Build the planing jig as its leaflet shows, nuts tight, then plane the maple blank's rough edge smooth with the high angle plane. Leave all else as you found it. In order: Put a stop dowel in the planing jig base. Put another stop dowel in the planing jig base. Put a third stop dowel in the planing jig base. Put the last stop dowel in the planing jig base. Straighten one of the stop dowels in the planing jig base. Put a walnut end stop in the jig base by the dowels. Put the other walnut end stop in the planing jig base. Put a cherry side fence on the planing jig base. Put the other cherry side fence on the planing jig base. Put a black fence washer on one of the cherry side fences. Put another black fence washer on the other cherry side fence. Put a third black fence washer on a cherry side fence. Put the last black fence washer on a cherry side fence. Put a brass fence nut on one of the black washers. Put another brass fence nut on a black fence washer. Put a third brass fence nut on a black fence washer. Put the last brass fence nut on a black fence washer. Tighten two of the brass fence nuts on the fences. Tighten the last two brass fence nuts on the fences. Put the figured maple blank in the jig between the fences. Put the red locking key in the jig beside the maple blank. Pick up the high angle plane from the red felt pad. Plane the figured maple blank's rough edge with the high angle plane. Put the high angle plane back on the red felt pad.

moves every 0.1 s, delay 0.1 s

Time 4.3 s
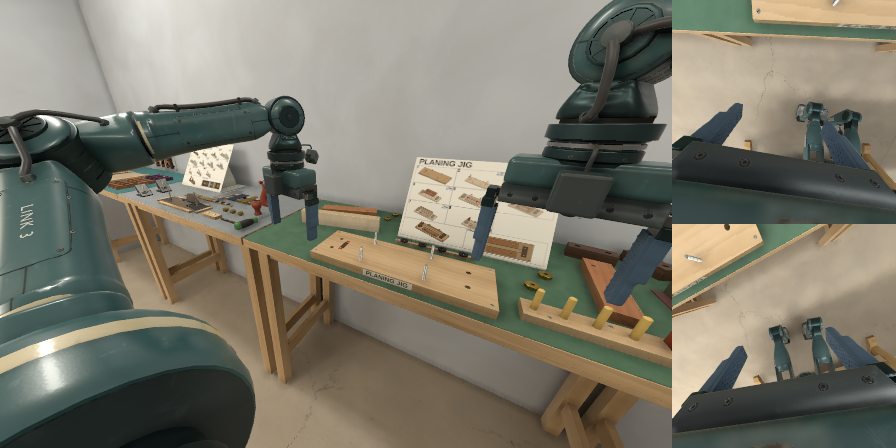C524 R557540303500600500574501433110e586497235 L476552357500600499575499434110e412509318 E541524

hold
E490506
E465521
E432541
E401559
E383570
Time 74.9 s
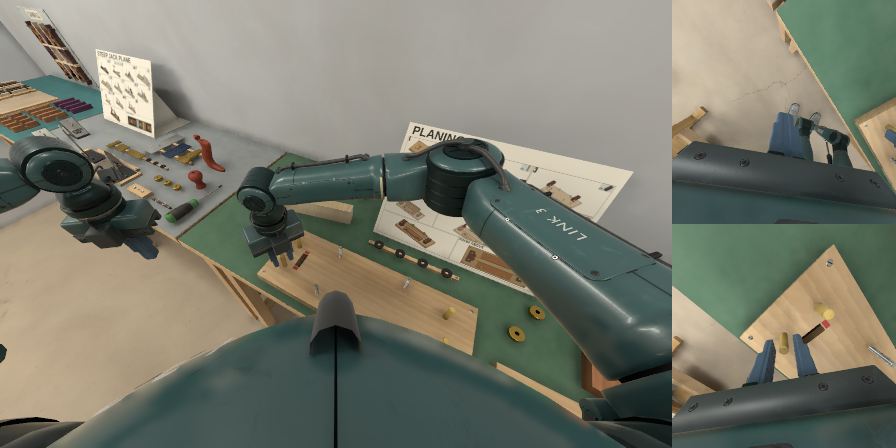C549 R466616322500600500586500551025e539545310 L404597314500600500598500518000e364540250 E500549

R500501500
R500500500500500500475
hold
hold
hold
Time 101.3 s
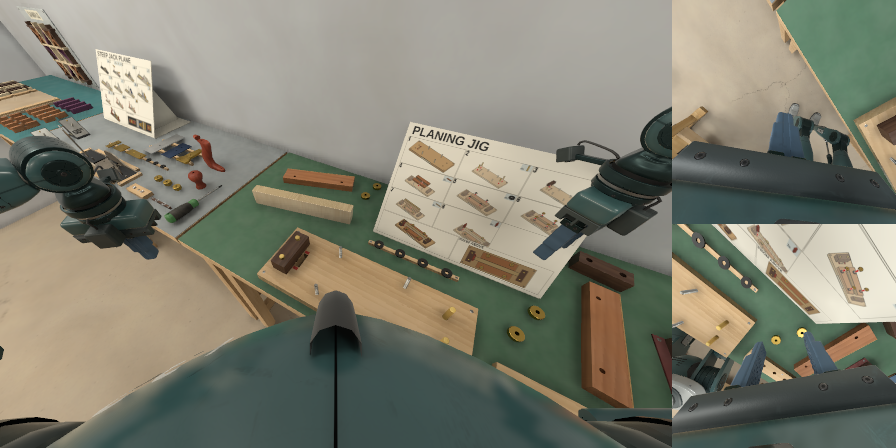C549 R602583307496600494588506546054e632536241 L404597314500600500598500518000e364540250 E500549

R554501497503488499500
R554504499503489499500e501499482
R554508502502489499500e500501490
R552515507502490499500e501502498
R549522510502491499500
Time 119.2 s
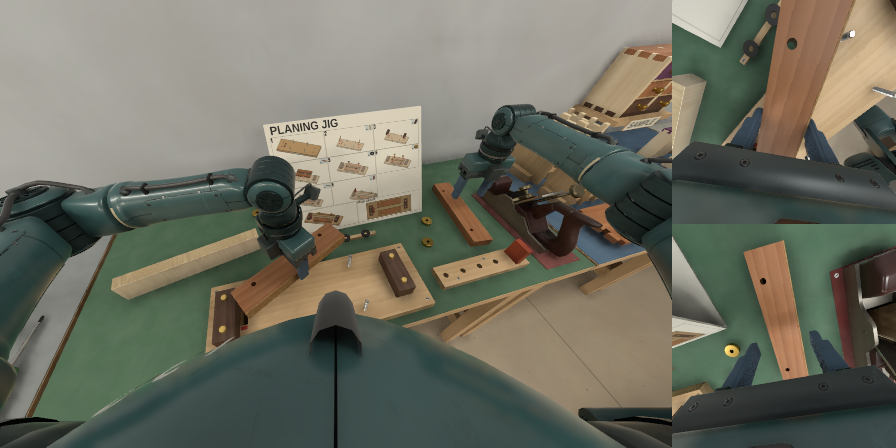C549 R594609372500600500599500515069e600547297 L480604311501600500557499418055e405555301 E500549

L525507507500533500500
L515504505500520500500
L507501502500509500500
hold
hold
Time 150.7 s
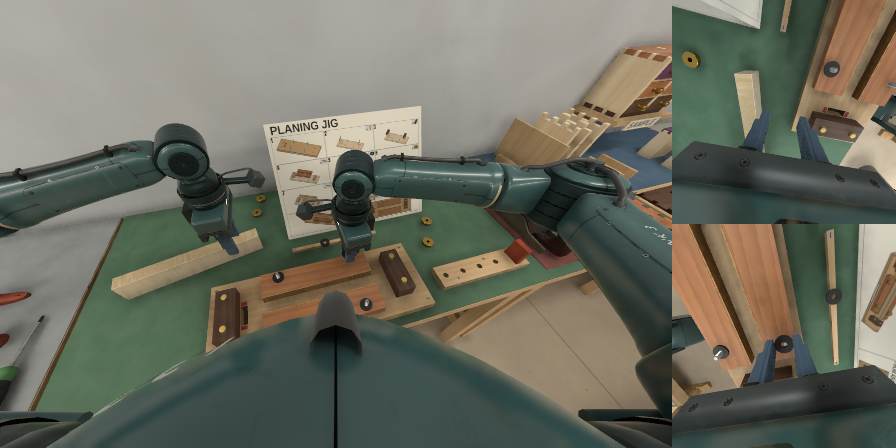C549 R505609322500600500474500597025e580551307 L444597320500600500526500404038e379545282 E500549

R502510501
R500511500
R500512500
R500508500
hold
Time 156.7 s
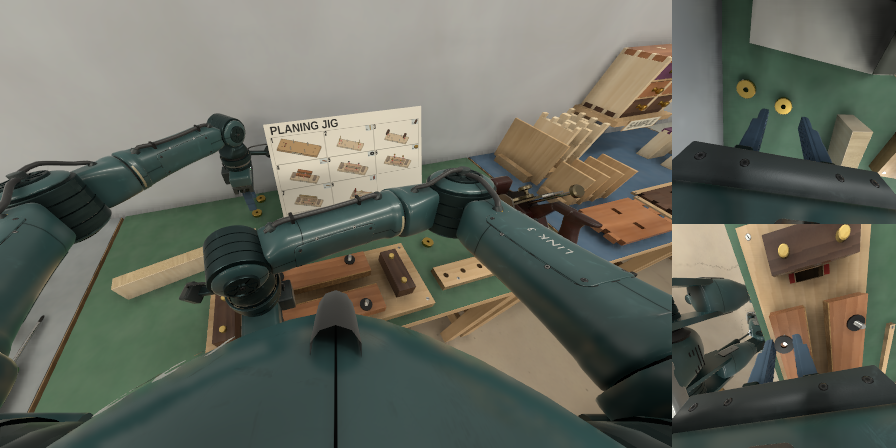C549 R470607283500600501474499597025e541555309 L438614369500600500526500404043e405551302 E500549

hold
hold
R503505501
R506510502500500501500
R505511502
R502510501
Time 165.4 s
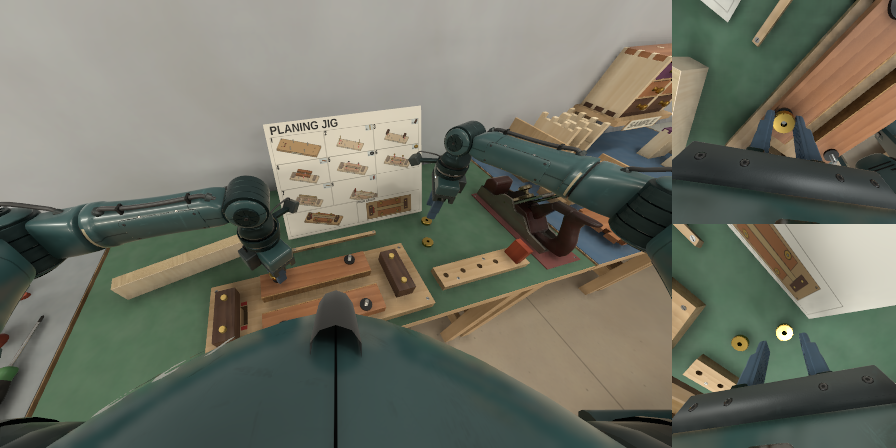C549 R566614362500600501526499597043e602549296 L466612309502600499571498430027e392558292 E500549

hold
L500502500499500500515
hold
hold
hold
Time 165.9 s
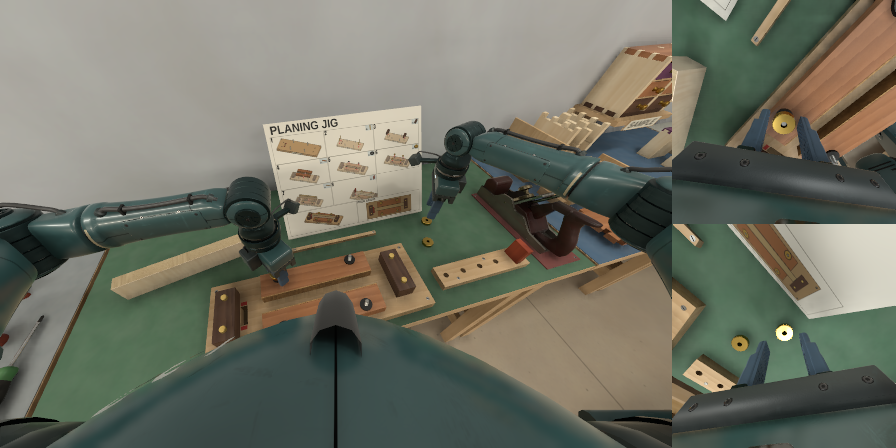C549 R566614362500600500526500597043e602549296 L466612309502600498571497430042e392558292 E500549

L500500500
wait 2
L500487500
L497475502
L485473507501500500500
L473478512
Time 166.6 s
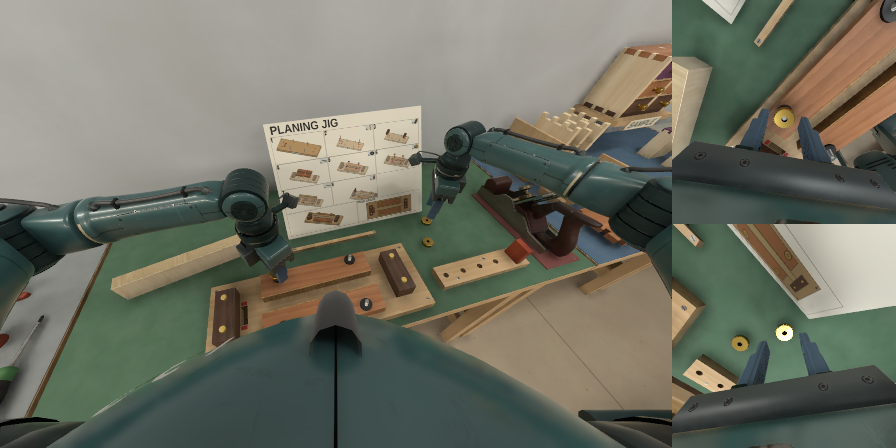C549 R566614362500600501526500597043e602549296 L465605310502600498571497430042e390554291 E500549

L465483516500500501500
L462486518501500501500e478484481
L465489517501500501500
L472491513
L484495507500500501500
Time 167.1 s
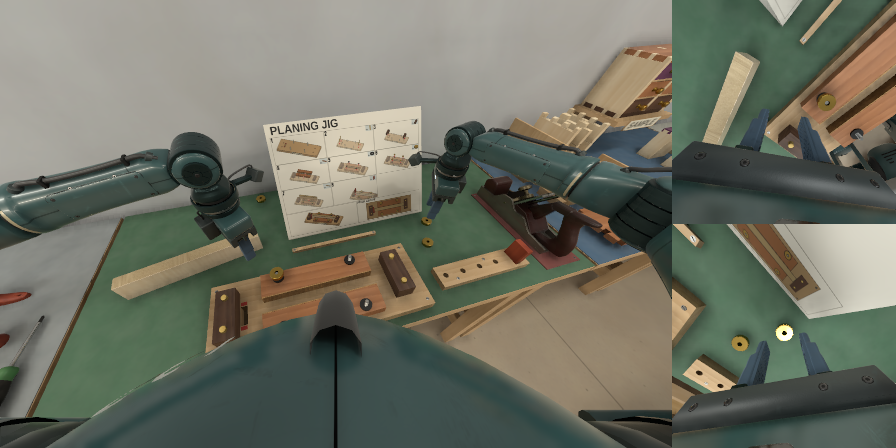C549 R566614362500600501526499597043e602549296 L447598319501600500571499430042e380548282 E500549

L495498503
hold
hold
R501512500
R502524501499500500500
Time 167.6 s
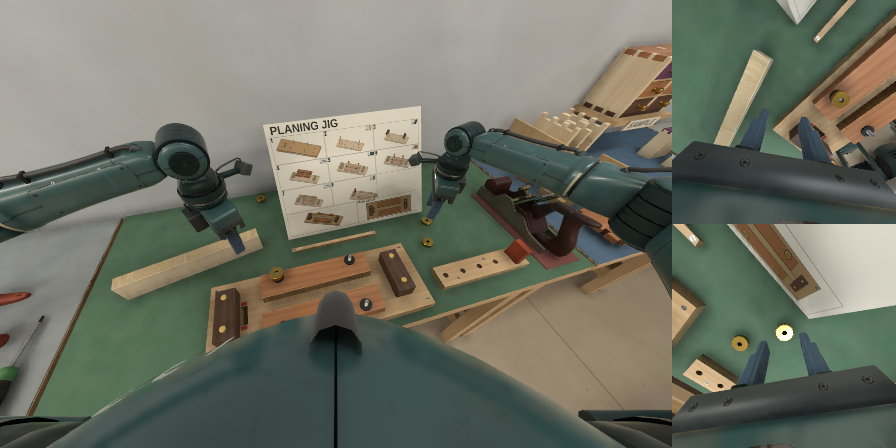C549 R566615362500600501526499597043e601549296 L444597320500600500571500430042e380547282 E500549

R502527501
R500522501
R500516500
R500510499
hold
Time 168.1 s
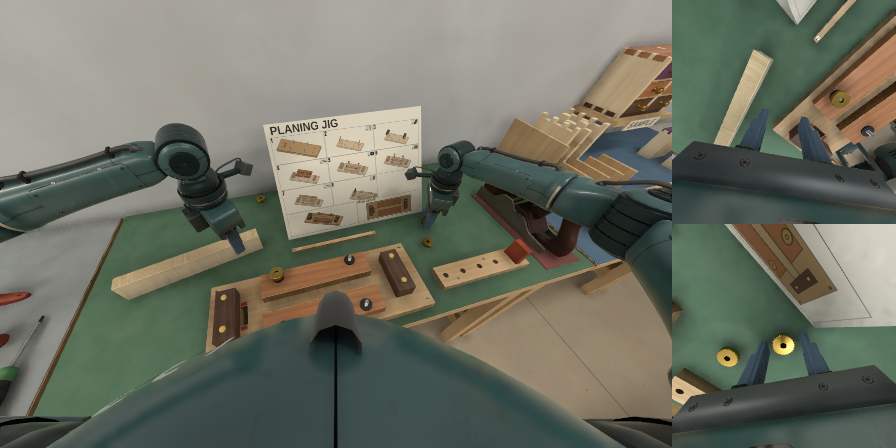C549 R567626362500600499526501597043e599554296 L444597320500600500571500430042e380547282 E500549

hold
R500500501500500500460
R500500501500500500460
R500500500500500500463
hold
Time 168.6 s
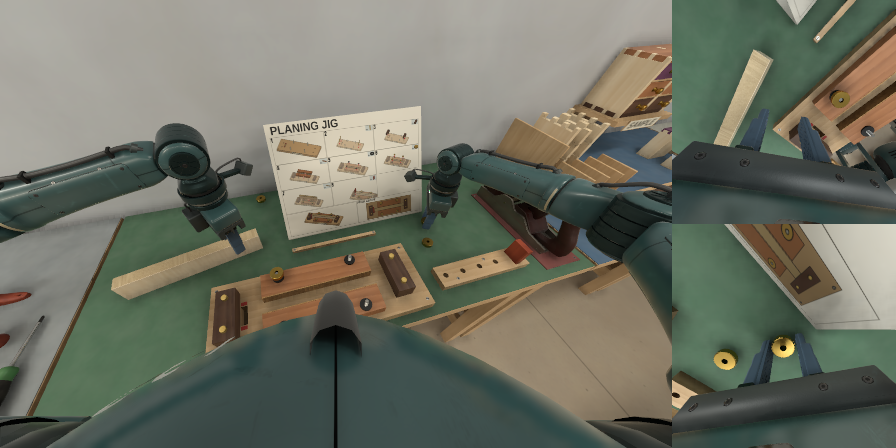C549 R567627362500600499526501597027e599555296 L444597320500600500571500430042e380547282 E500549

hold
hold
R498485499
R494472496
R481473487
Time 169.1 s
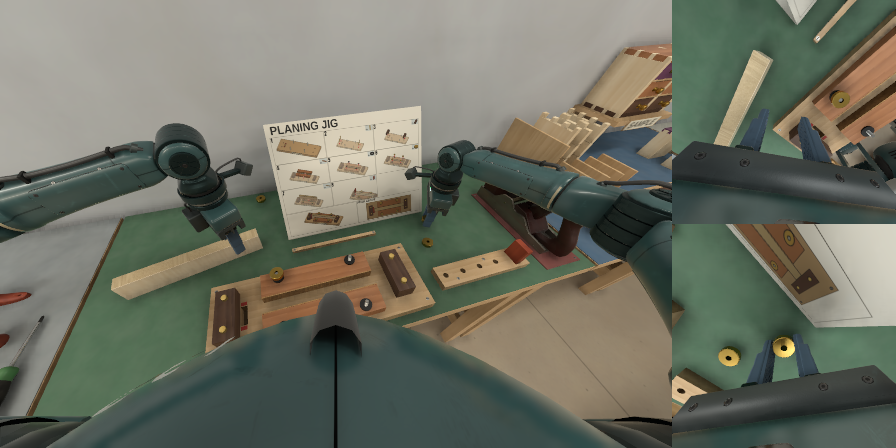C549 R566621361500600500526500597027e600552296 L444597320500600500571500430042e380547282 E500549

R467484478
R459489475e498495503
R457491473
R457492472
R457492473499500500500 L500500500
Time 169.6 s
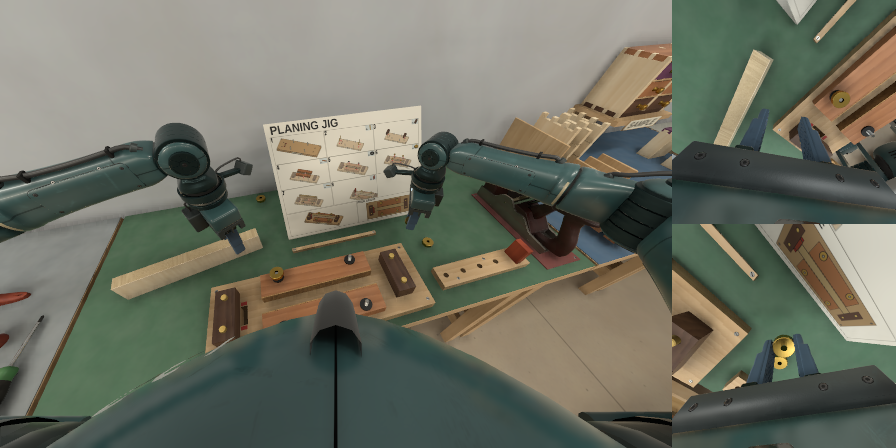C549 R544614348500600500526500597027e599550297 L444596320500600500571500430042e380547282 E500549

R458492474
R457492473
R458492473
R458492473
R458492474e475498513
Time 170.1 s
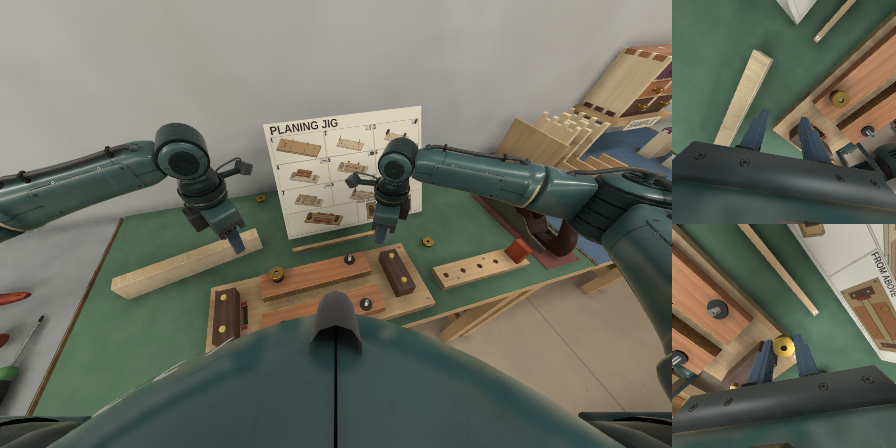C549 R521610334500600500526500597027e590551303 L444597320500600500571500430042e380547282 E500549

R458492474
R464493477
R471494482
R482496489
R492498495
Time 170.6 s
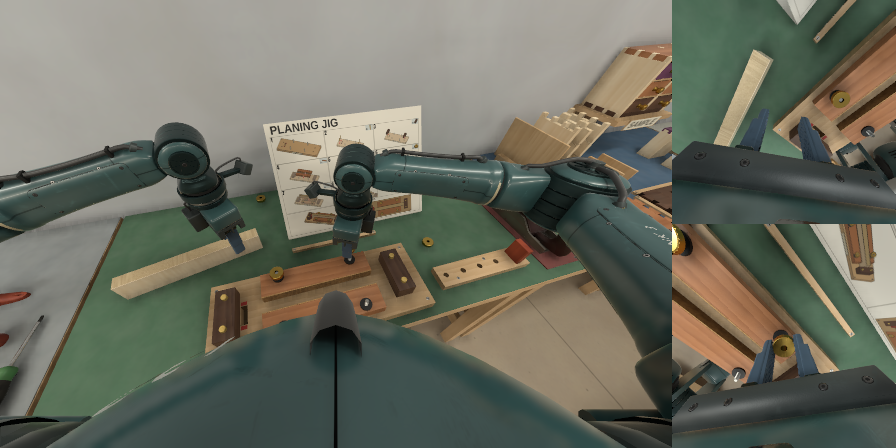C549 R504606323500600500526500597027e577551308 L444596320500600500571500430042e380547282 E500549

hold
hold
hold
hold
R506506499
R510511498
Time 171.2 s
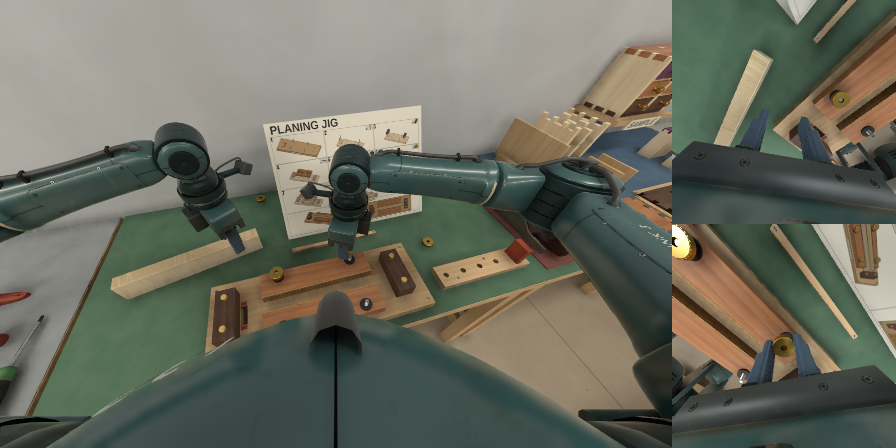C549 R504607322500600500526500597027e578551307 L444596320500600500571500430042e380547282 E500549

R508511499
R503509500
R500509500
R500508500
R500505500
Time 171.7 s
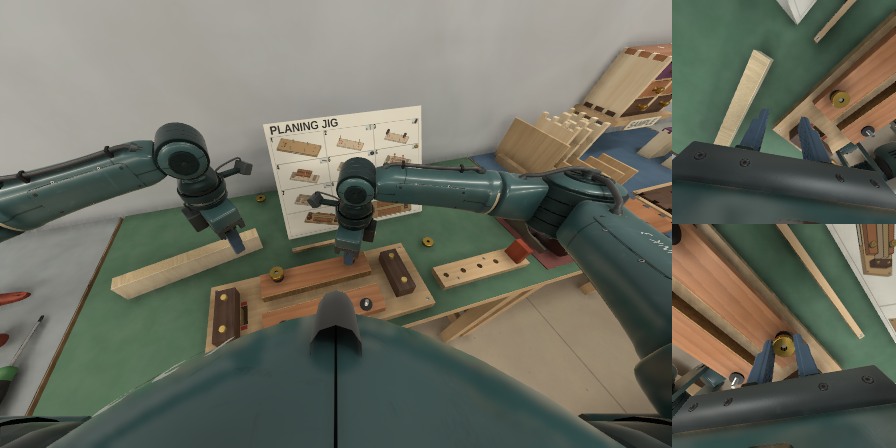C549 R506612322500600500526500597027e580554306 L444596320500600500571500430042e380547282 E500549

hold
R500502500
hold
R500503500500500500515
hold
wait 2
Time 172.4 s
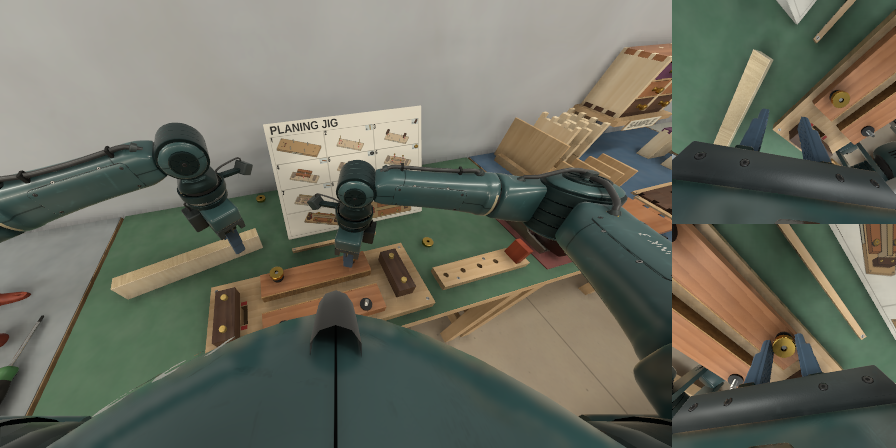C549 R506613322500600500526500597040e580554306 L444596320500600500571500430042e380547282 E500549

hold
hold
R501486500
R505474502
R519482507
R534496512
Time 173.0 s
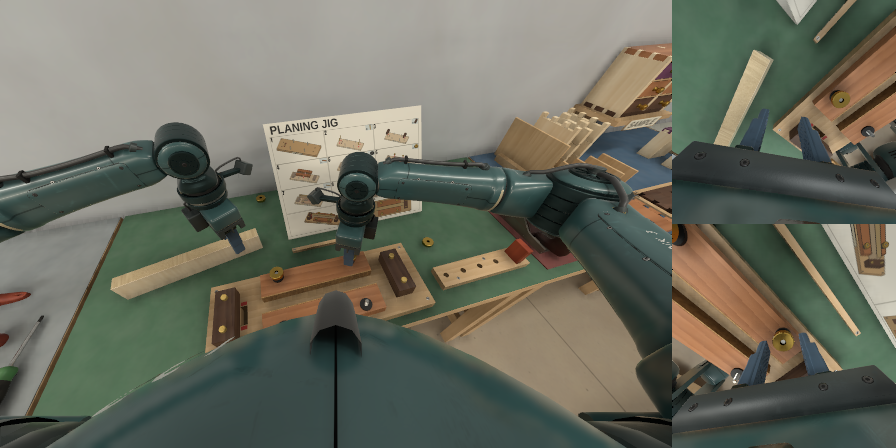C549 R508606323500600500526500597042e583551306 L444596320500600500571500430042e380547282 E500549

R544504516e534495485
R545504516e532494484
R544503516e530495483
R545502517
R545503517
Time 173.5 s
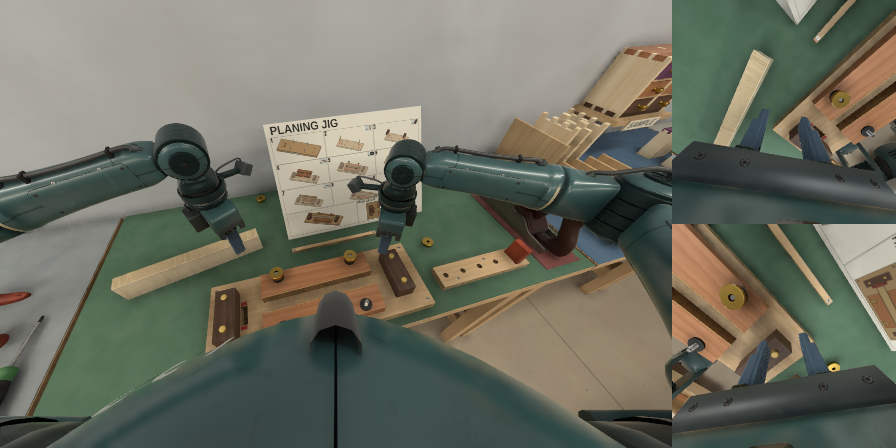C549 R531608331500600499526501597042e600549297 L444597320500600500571500430042e380547282 E500549

R546505517
R544508516501500500500
R542510516
R537511514
R528510510
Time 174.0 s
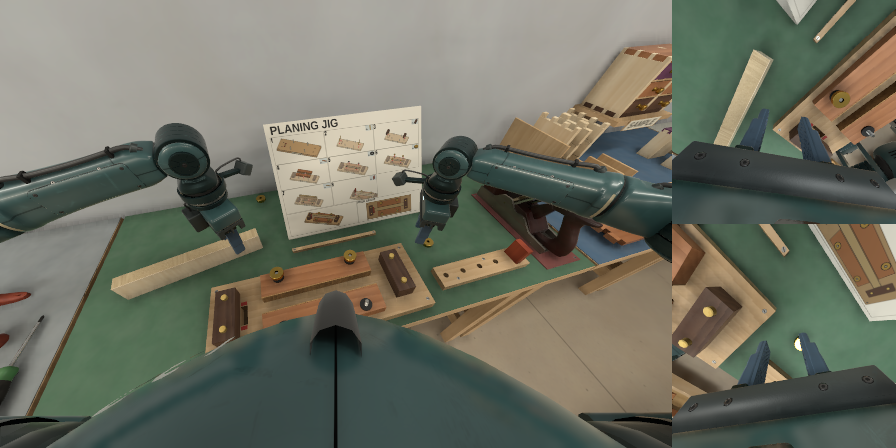C549 R556612340500600500526500597042e610549288 L444597320500600500571500430042e380547282 E500549

R516507506
R507503503
hold
hold
R500500500
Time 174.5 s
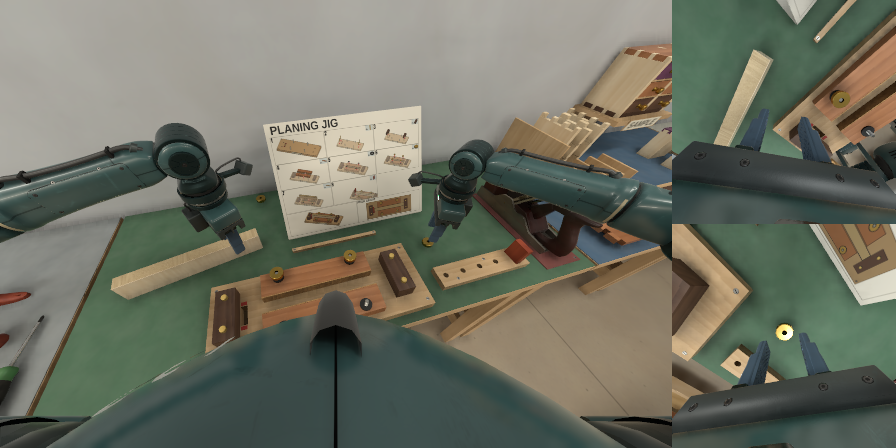C549 R562614342500600500526500597042e612549286 L444597320500600500571500430042e380547282 E500549

hold
R500502500
R500512501
R500523501e496505503
R500526500499500500500
R501521500
R500515500
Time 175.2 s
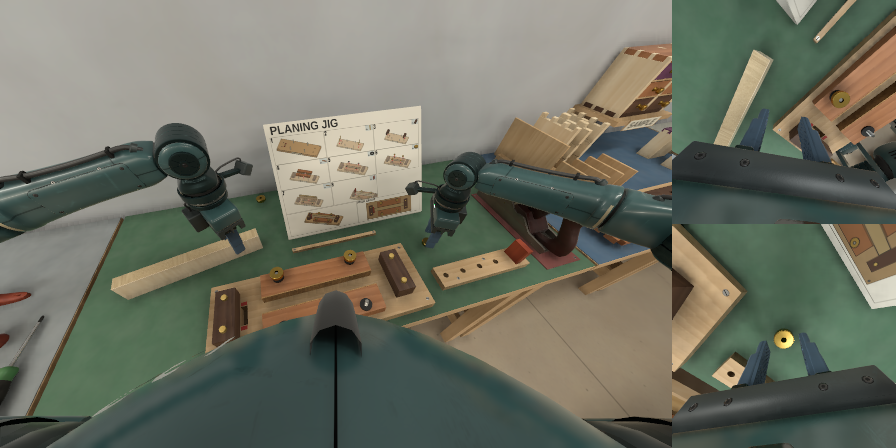C549 R562623342500600499526501597042e610552287 L444597320500600500571500430042e380547282 E500549

R500509500
R500504500
hold
hold
R500500500500500500460
R500500500500500500460
R500500500500500500460
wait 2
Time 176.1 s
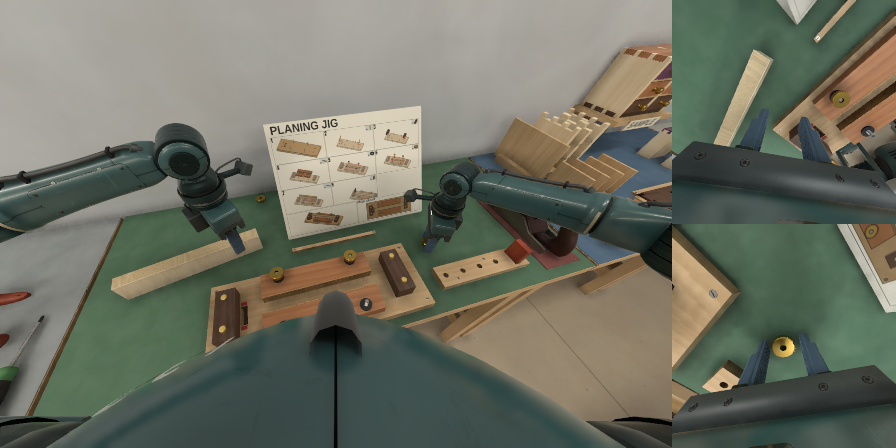C549 R562627342500600499526501597042e610553287 L444597320500600500571500430042e380547282 E500549

hold
R500500500500500500467
hold
hold
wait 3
R499486499
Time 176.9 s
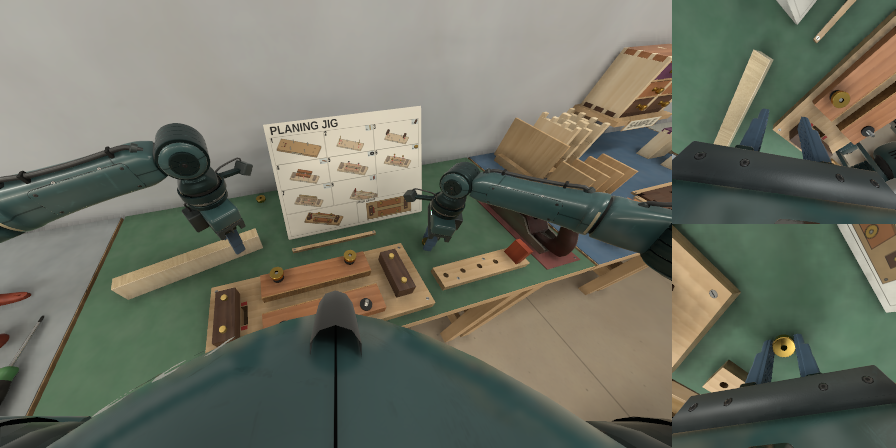C549 R562627342500600499526501597029e610553287 L444597320500600500571500430042e380547282 E500549

R496472496
R486469487
R476475477
R469479471
R467481469
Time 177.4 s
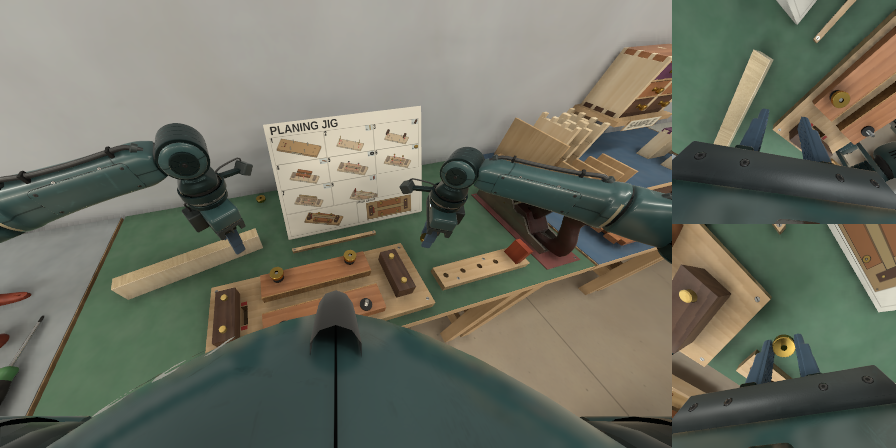C549 R553613334500600500526500597029e611549287 L444597320500600500571500430042e380547282 E500549

R466483468
R466485468e489497511
R465489468e485498514
R465492468e483500515
R464495467
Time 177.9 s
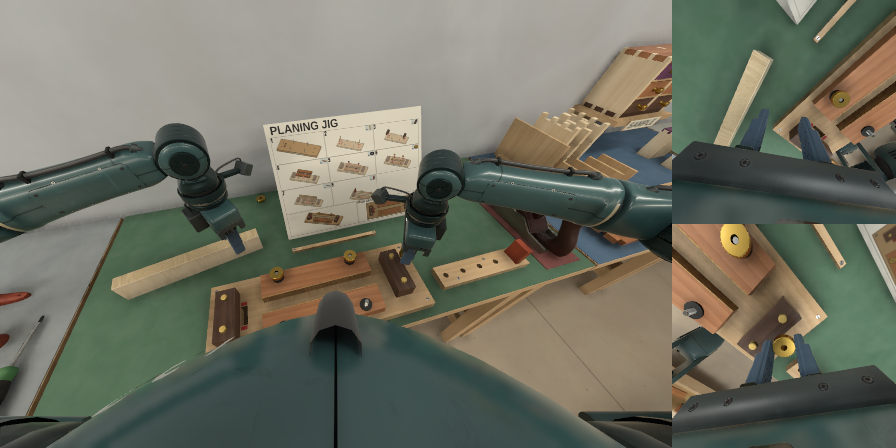C549 R533606316500600500526500597029e605549293 L444597320500600500571500430042e380547282 E500549

R465498467499500500500
R465500467
R465501467
R470502473
R476503478
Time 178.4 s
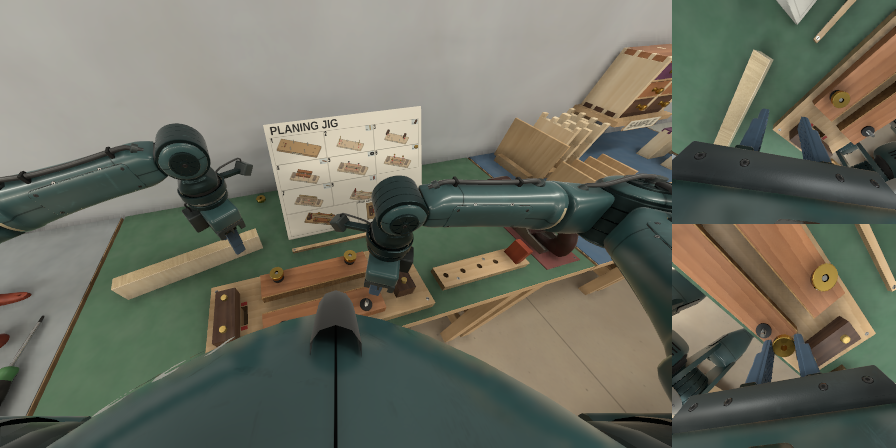C549 R515605299500600500526500597029e590553302 L444597320500600500571500430042e380547282 E500549

R486502487
R494501495
R498500499
hold
hold
R505505499
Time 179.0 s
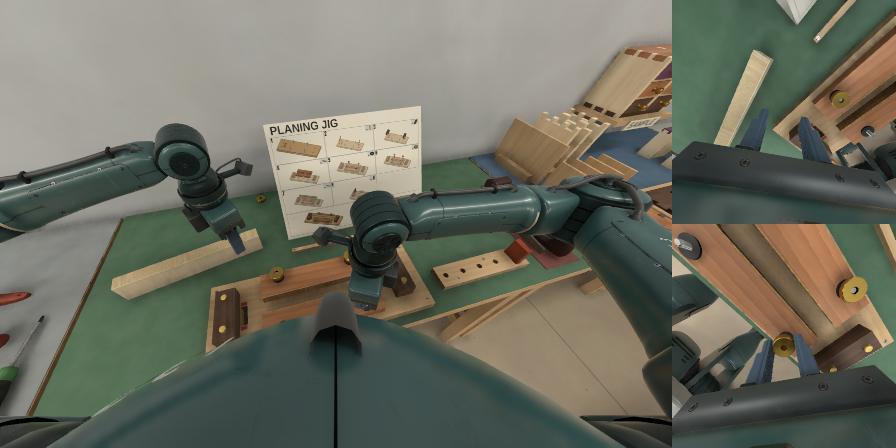C549 R510606296500600499526501597029e585554304 L444597320500600500571500430042e380547282 E500549

R510510498
R508511498
R502509499
R499509500
R500508500
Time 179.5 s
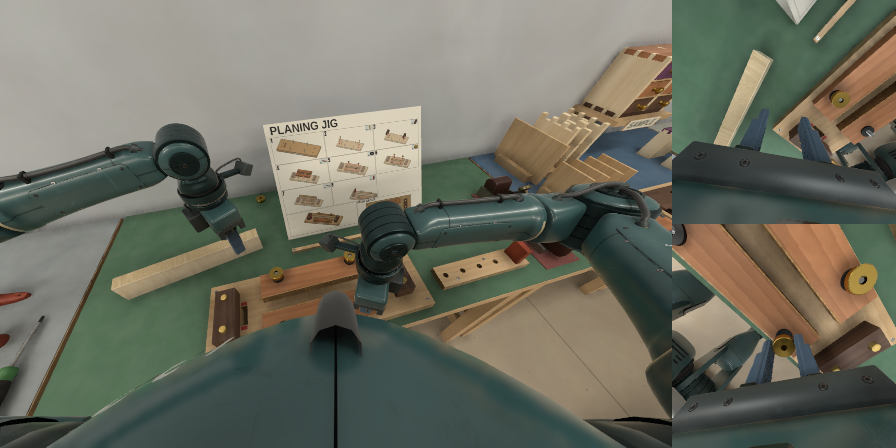C549 R513611295500600499526501597029e588557302 L444597320500600500571500430042e380547282 E500549

R500505500
hold
hold
R499502500500500500513
hold
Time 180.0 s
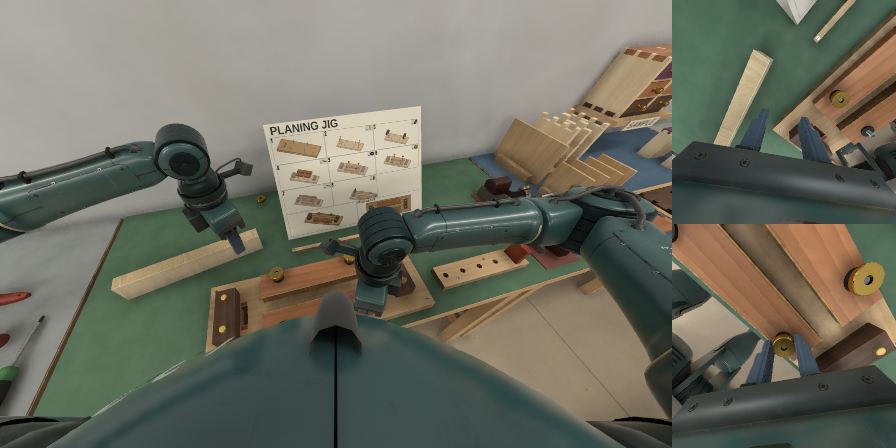C549 R513612295500600500526500597030e588557302 L444597320500600500571500430042e380547282 E500549

hold
hold
hold
hold
R501486500 L498492514502494500500
R504474502 L497483528503487500500
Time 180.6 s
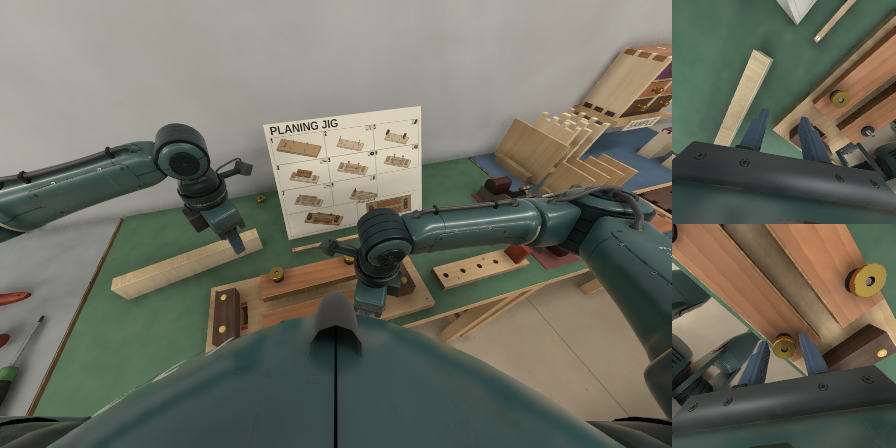C549 R513610295500600499526500597042e588556302 L444595322500600501574501432042e380547283 E500549

R516476511 L496477538504482501500
R529483520 L496474544505480501500
R536489525 L496474547506479500500
R537492526 L496478548506478499500
R537493527e531486478 L495483549506477499500e519490520
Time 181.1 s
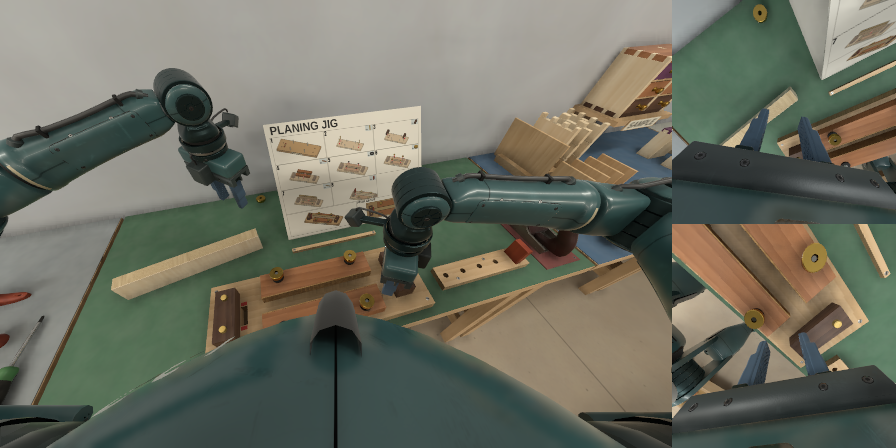C549 R528601305500600499526501597042e602549295 L441583346498600509593505464042e388543292 E500549

R539493527501500500500 L494487552507476499500e521488519
R539493527 L495492553507476499500e524493519
R537493526 L495497553507477498500e526498518
R533494524 L495506551507478497500e527501517
R528495520 L495517548507479498500e527504514
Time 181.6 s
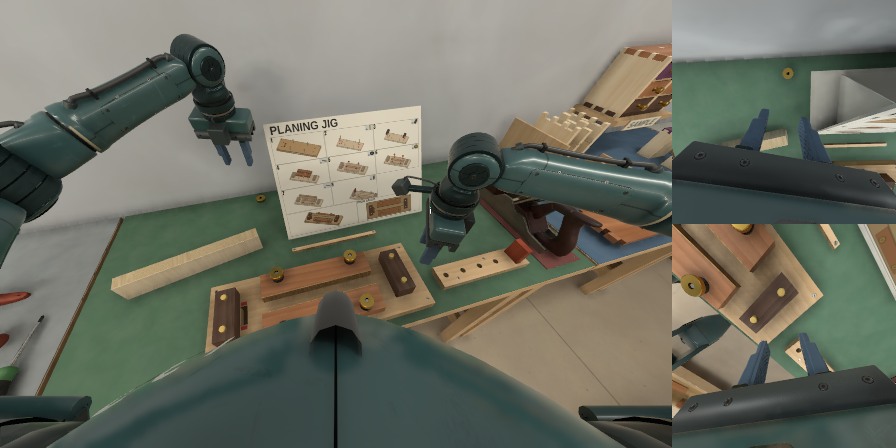C549 R549598319500600500526500597042e615544283 L439580374495598518600503509042e402540302 E500549

R516497511 L496532537506484498500e522511511
L497543525505489499500
L497550513
L499552505
L500546501501500500500
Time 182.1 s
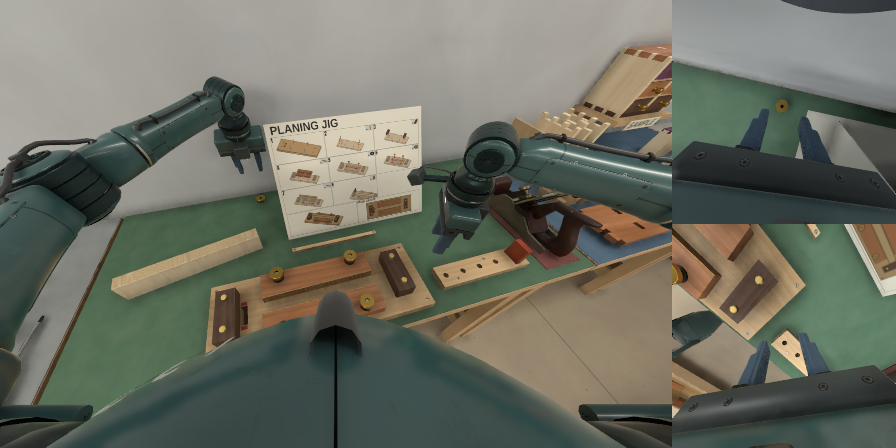C549 R553597322500600500526500597042e616543282 L438602386493597523596500526042e410549305 E500549

L500537500
L500523500
L500509500
L500502500
hold
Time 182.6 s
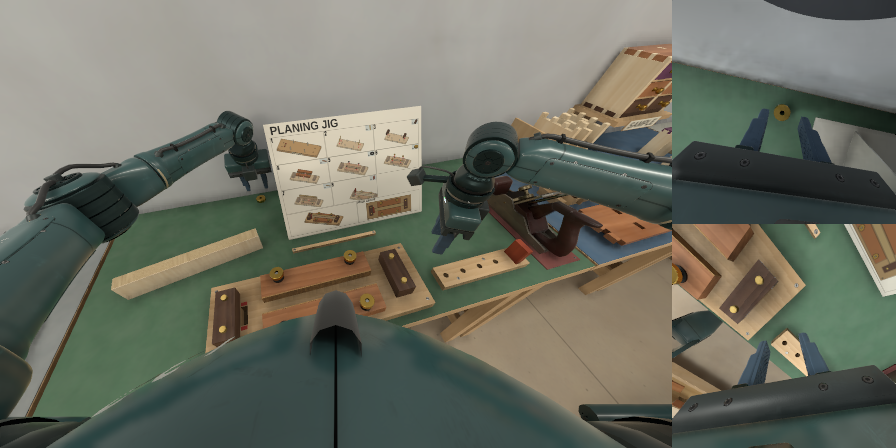C549 R553597322500600500526500597042e616543282 L437613386493597524596500527042e411554305 E500549

hold
L500513500499500499500
L499525501499500498500
L500527501
L500522501
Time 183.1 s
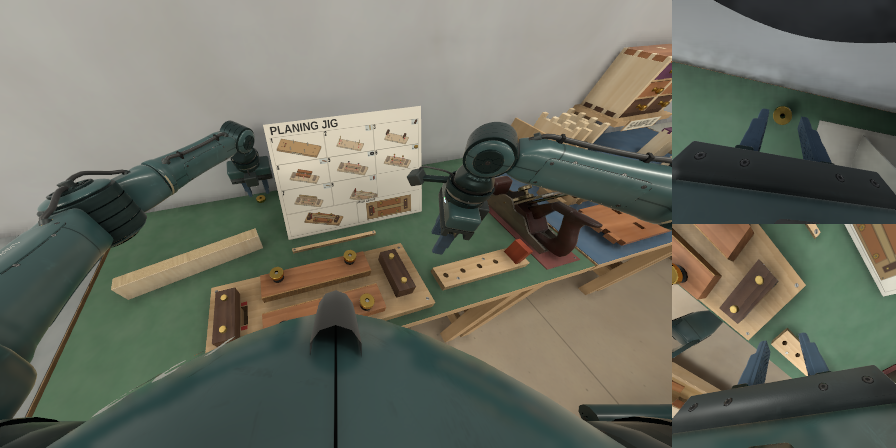C549 R553597322500600500526500597042e616543282 L437621387495597523596499527042e414557305 E500549

L500516500
L500510500
L500505500
Le499497501
hold
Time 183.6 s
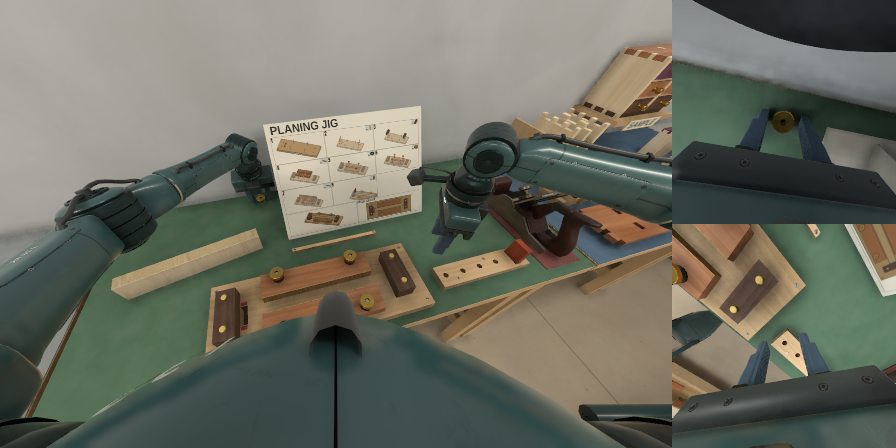C549 R553597322500600500526500597042e616543282 L437626387495597523596499527042e415559305 E500549

L499499500500500500460
L500499500500500500460
L500499500500500500460
hold
hold
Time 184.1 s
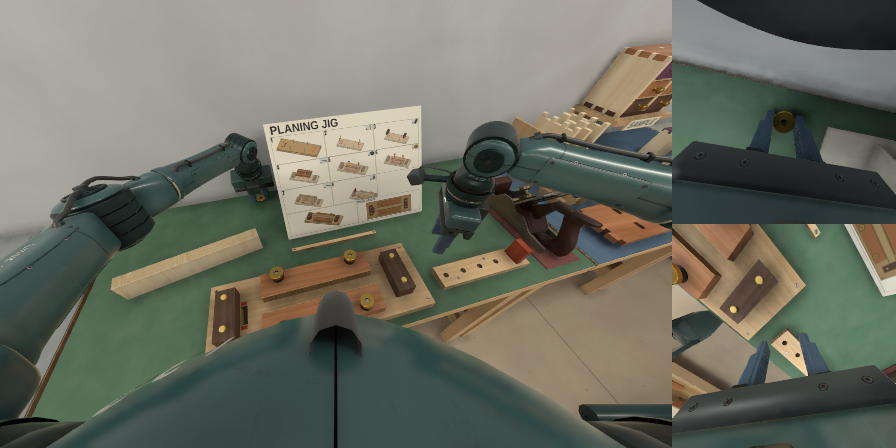C549 R553597322500600500526500597042e616543282 L437626387495597523596499527027e415558305 E500549

L500500500
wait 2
L500483500
L500465500
L500454500
L500452499
L500450499
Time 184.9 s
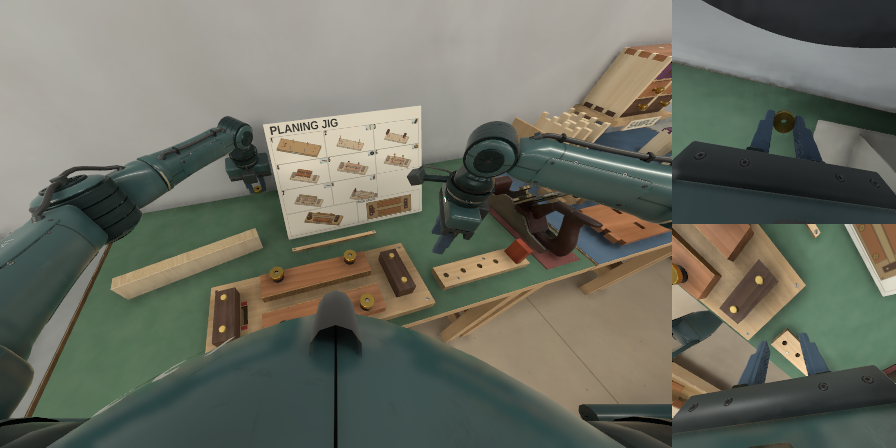C549 R553597322500600500526500597042e616543282 L437611387495597523596499527027e411551305 E500549

L500449499
L501451499e497476501
L502451498e498474501
L504453492499505500500
L509458483498510500500
